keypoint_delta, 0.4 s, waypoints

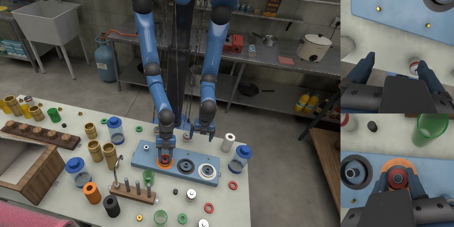R 23 853 534, 1 91 -42, -100 0 -3, 42. L 213 824 654, 0 100 0, -99 0 14, 94. Base. Camera 925, 4 70 71, 100 -6 0

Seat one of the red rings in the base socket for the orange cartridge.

R500502500512501501488501500 L500500500
